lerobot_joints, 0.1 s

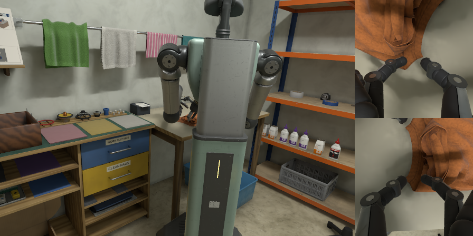R joints 18 3 -62 108 60 -89 41, 475 76 819, 44 22 -87, 75 -62 22, 23, tips 0 -21 145, 23 103 129, 0 19 147, -23 102 129. L joints 18 -3 -6 99 40 -113 -61, 556 160 816, 11 -29 -95, -84 48 -25, 22, tips 0 20 145, 23 -103 129, 0 -19 147, -23 -98 133. Torso joints 720. Base. Camera -1081 218 1286, 96 -3 -29, -1 -100 6
{"right_j1.pos": 17.7, "right_j2.pos": 2.9, "right_j3.pos": -62.3, "right_j4.pos": 107.9, "right_j5.pos": 60.2, "right_j6.pos": -89.0, "right_j7.pos": 40.7, "right_grip.pos": 18, "right_thumb_x.pos": 0.0, "right_thumb_y.pos": -20.9, "right_thumb_z.pos": 145.0, "right_index_x.pos": 23.0, "right_index_y.pos": 102.7, "right_index_z.pos": 129.0, "right_middle_x.pos": 0.0, "right_middle_y.pos": 19.3, "right_middle_z.pos": 146.7, "right_ring_x.pos": -23.0, "right_ring_y.pos": 102.4, "right_ring_z.pos": 128.9, "left_j1.pos": 17.7, "left_j2.pos": -3.5, "left_j3.pos": -5.9, "left_j4.pos": 98.9, "left_j5.pos": 39.9, "left_j6.pos": -113.2, "left_j7.pos": -61.1, "left_grip.pos": 17, "left_thumb_x.pos": 0.0, "left_thumb_y.pos": 20.4, "left_thumb_z.pos": 144.8, "left_index_x.pos": 23.0, "left_index_y.pos": -102.6, "left_index_z.pos": 129.0, "left_middle_x.pos": 0.0, "left_middle_y.pos": -19.0, "left_middle_z.pos": 146.6, "left_ring_x.pos": -23.0, "left_ring_y.pos": -98.0, "left_ring_z.pos": 133.2, "t1.pos": 719.7, "forward.pos": 0.0, "left.pos": 0.0, "turn_left.pos": 0.0}

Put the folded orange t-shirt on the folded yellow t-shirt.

{"right_j1.pos": 19.5, "right_j2.pos": 3.8, "right_j3.pos": -63.6, "right_j4.pos": 108.7, "right_j5.pos": 60.6, "right_j6.pos": -90.9, "right_j7.pos": 42.0, "right_grip.pos": 18, "right_thumb_x.pos": 0.0, "right_thumb_y.pos": -21.7, "right_thumb_z.pos": 144.9, "right_index_x.pos": 23.0, "right_index_y.pos": 103.1, "right_index_z.pos": 128.5, "right_middle_x.pos": 0.0, "right_middle_y.pos": 20.0, "right_middle_z.pos": 146.7, "right_ring_x.pos": -23.0, "right_ring_y.pos": 102.4, "right_ring_z.pos": 129.7, "left_j1.pos": 18.1, "left_j2.pos": -3.1, "left_j3.pos": -6.0, "left_j4.pos": 99.7, "left_j5.pos": 39.1, "left_j6.pos": -114.3, "left_j7.pos": -60.0, "left_grip.pos": 19, "left_thumb_x.pos": 0.0, "left_thumb_y.pos": 22.0, "left_thumb_z.pos": 144.8, "left_index_x.pos": 23.0, "left_index_y.pos": -102.8, "left_index_z.pos": 128.7, "left_middle_x.pos": 0.0, "left_middle_y.pos": -20.5, "left_middle_z.pos": 146.5, "left_ring_x.pos": -23.0, "left_ring_y.pos": -101.5, "left_ring_z.pos": 129.7, "t1.pos": 718.8, "forward.pos": 0.0, "left.pos": 0.0, "turn_left.pos": 0.0}
